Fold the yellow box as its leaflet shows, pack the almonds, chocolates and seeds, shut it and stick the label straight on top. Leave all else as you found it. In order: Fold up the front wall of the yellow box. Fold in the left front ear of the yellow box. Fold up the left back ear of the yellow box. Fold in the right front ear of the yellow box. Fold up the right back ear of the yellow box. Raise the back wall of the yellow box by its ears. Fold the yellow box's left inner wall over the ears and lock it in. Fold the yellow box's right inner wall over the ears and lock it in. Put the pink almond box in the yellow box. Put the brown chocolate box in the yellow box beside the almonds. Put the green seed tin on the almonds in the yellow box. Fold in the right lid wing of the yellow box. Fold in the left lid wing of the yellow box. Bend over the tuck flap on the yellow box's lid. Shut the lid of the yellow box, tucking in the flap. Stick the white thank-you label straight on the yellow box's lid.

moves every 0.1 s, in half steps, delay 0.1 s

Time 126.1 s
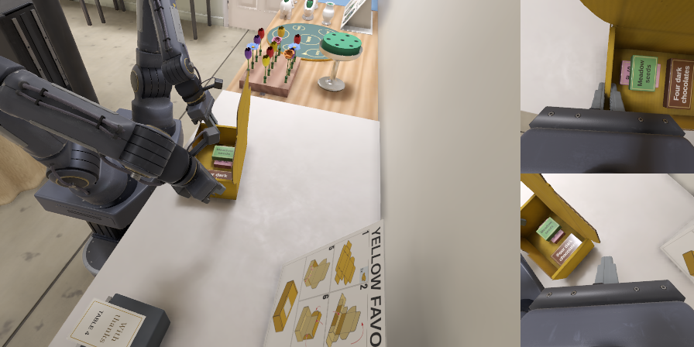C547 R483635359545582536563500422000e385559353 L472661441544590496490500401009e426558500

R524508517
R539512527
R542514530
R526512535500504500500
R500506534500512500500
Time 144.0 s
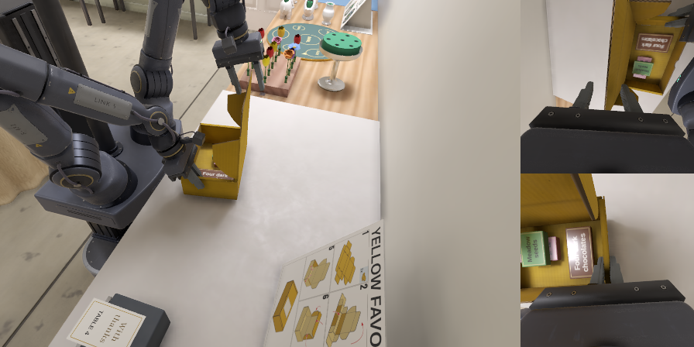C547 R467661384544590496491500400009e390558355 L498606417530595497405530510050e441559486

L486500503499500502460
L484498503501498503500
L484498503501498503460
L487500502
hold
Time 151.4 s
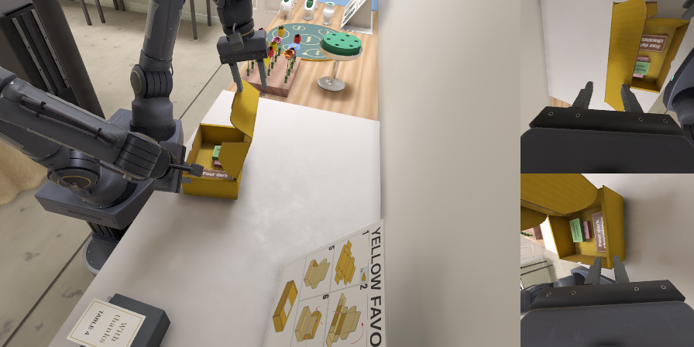C547 R459648382523581555492557419022e379560352 L499604417524597498403524509052e442559484

hold
R498500506500500500478 L499502502
R499502508 L502506501501500503500
R498502510500498500500 L506510502501500504500
R500504511 L506514500501500504500
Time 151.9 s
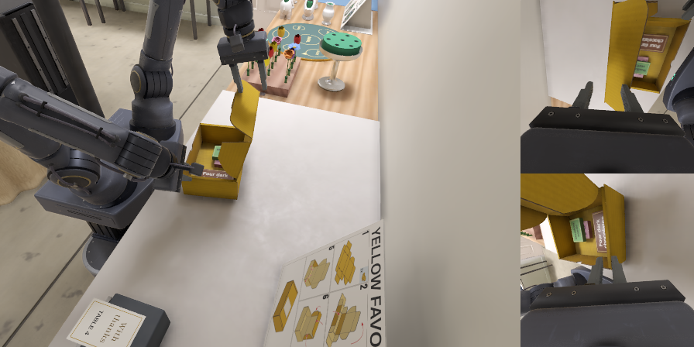C547 R459649383523581555492557419008e380560352 L499605417523597498403523509052e443560483

R500504513 L506514500501500504500
R498504512 L506514500501500504500
R498508510 L506514502500500506500
R501512509 L504518501502500507500
R501516509 L499528502502500513500
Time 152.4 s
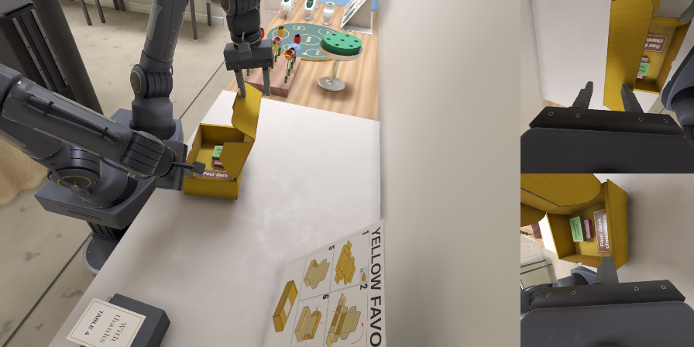C547 R460651385522581555493557418000e382559353 L501610417517598499402517509052e446561481

R498518506 L490538503501500520500
R499514504 L484540503501500522500
L480540503503500520500
R499512504 L471534504502500511500
L460526505
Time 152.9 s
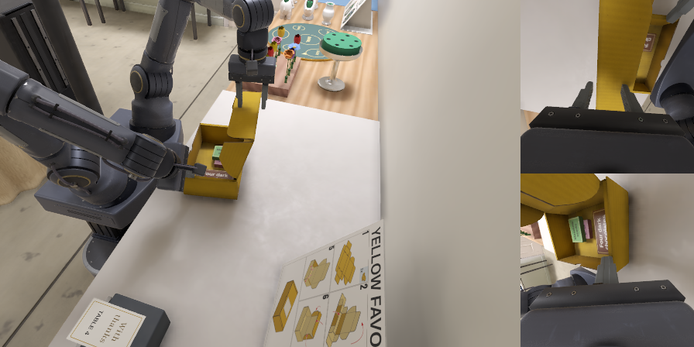C547 R460652386522580555493558419000e384559353 L498619418501600500400501509052e450562480

L455520507
L453520506499500496500
L453518506500500494500
L454518504500500489500
L456518505499500485500
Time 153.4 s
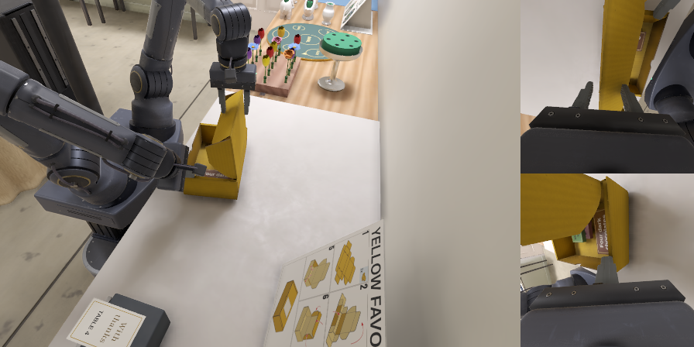C547 R460653386522580555493558419000e384559353 L486624419504600500400504509052e444560485

L458518504498502482500
L460522505498502487500
L460524505500500489500
L463528503499500485500
L467530503497500478500
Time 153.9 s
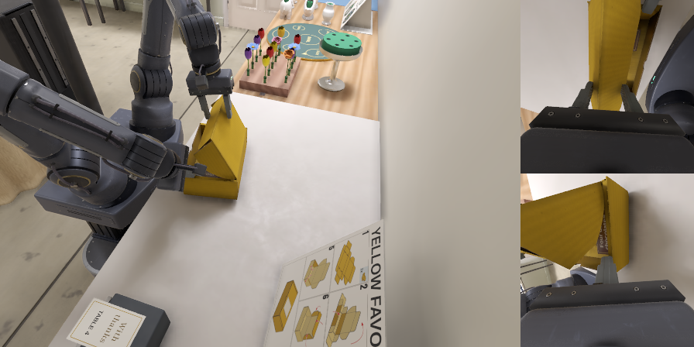C547 R460653386522580555493558419000e384559353 L475630420517599499402517509052e436558491

L473528503497500478500
L482522502499500480500
L491514501
hold
L500502500500500500500
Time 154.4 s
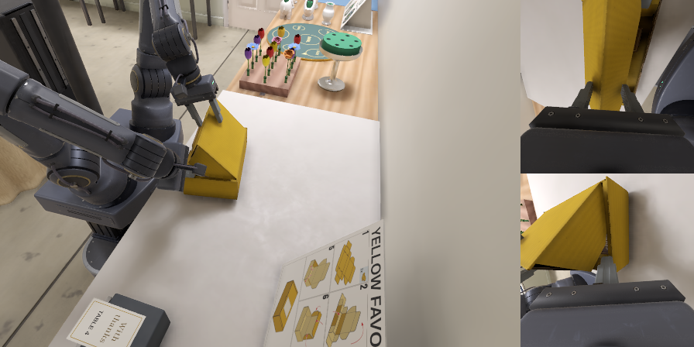C547 R460653386522580555493558419000e384559353 L470635420533594497406533508052e431557494

hold
hold
R497502497 L500504500501500498500
R497492490 L497508501499500496500
R499478480496500501500 L493512502500500494500
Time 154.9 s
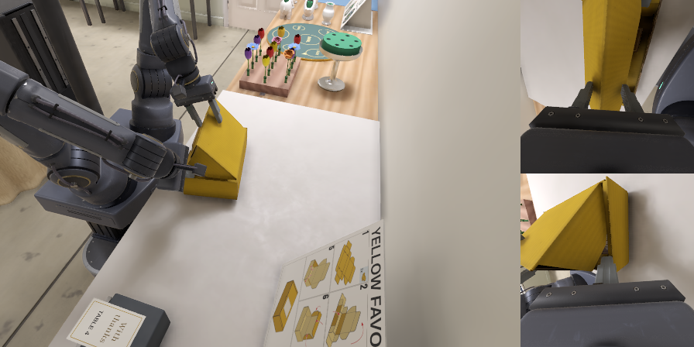C547 R460652386522580555493558419000e384559353 L470636420534594497407535509052e431557494

R505466468490502498500 L490514503499500491500
R518458456480502497500 L489522502499500485500
R527460444472502496500 L486528503498500482500
R534460436468502495500 L486534503499500485500
R533462438468504495500 L489536502500500489500
